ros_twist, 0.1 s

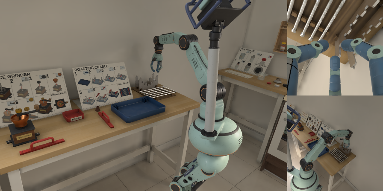R 529 -264 1096, 1 0 -100, 95 -30 1, 24, tips 0 -20 146, 17 10 146, -17 10 146. Base. Camera -305 1291 1604, 48 -79 -39, -84 -54 6

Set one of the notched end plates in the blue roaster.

twist: {linear: {x: 0.123, y: 0.033, z: -0.140}, angular: {x: 0.04, y: 0.05, z: -0.14}}
gripper: {position: 0.024}
thumb: {thumb_x: 0.000, thumb_y: 0.000, thumb_z: 0.000}
index: {index_x: 0.000, index_y: 0.000, index_z: 0.000}
middle: {middle_x: 0.000, middle_y: 0.000, middle_z: 0.000}
cmd_vel: {linear: {x: 0.000, y: 0.000}, angular: {z: 0.00}}
